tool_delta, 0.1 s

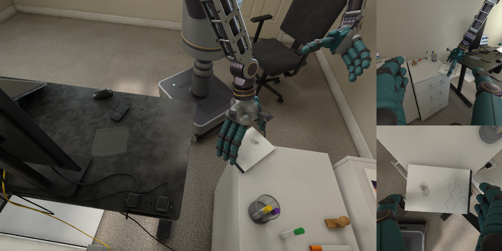R 292 744 458, 22 92 -33, -76 -5 -64, 202, tips 0 -134 223, 37 128 228, 0 128 228, -37 128 227. L 667 499 748, -61 7 -79, -79 -1 61, 202, tips 0 120 232, 37 -117 234, 0 -117 234, -37 -117 234. Camera 1494, 3 81 59, 100 -4 0

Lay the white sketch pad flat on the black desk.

R506501500499491501499t500501502i500501499m500501499r500500500 L500500500500500500500
